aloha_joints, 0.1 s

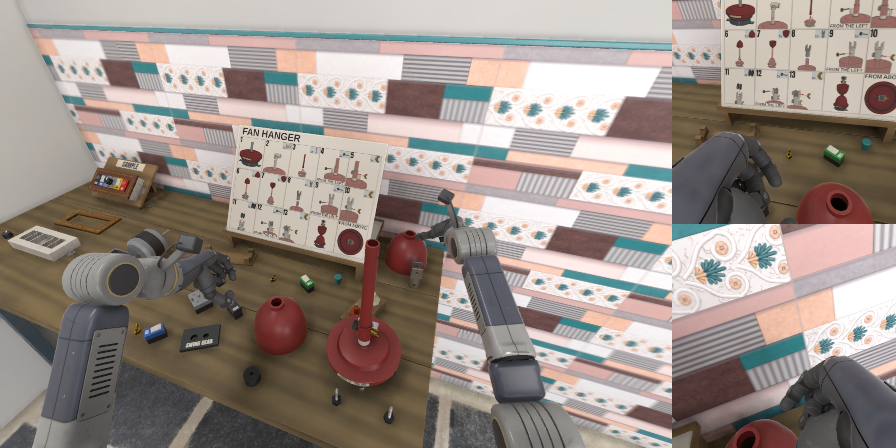R joints 14 47 -17 62 3 -48 74, 764 -244 885, 61 47 -64, 61 -79 0, 28, tips 15 17 125, 15 77 126, 6 44 75, -10 40 66, -22 39 60. L joints 42 36 -34 105 42 -87 31, 535 202 917, 9 -52 -85, -99 -17 0, 17, tips 17 -24 107, 17 -70 107, 6 -44 74, -10 -40 66, -21 -39 59. Torso joints 501. Base. Head 0 36. Camera 121 0 1378, 81 0 -59, 0 -100 0
[0.741, 0.629, -0.588, 1.827, 0.725, -1.525, 0.538, 0.18, 0.017, -0.024, 0.107, 0.017, -0.070, 0.107, 0.006, -0.044, 0.074, -0.010, -0.040, 0.066, -0.021, -0.039, 0.059, 0.251, 0.818, -0.297, 1.079, 0.056, -0.846, 1.293, 0.30, 0.015, 0.017, 0.125, 0.015, 0.077, 0.126, 0.006, 0.044, 0.075, -0.010, 0.040, 0.066, -0.022, 0.039, 0.060, 0.501, 0.000, 0.000, 0.000, 0.002, 0.627]

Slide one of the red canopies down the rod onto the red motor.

[0.740, 0.630, -0.588, 1.826, 0.725, -1.524, 0.538, 0.18, 0.017, -0.024, 0.107, 0.017, -0.070, 0.107, 0.006, -0.044, 0.074, -0.010, -0.040, 0.066, -0.021, -0.039, 0.059, 0.208, 0.845, -0.296, 0.974, 0.020, -0.775, 1.337, 0.30, 0.015, 0.016, 0.125, 0.015, 0.077, 0.126, 0.006, 0.044, 0.075, -0.010, 0.040, 0.066, -0.021, 0.039, 0.060, 0.501, 0.000, 0.000, 0.000, 0.002, 0.628]
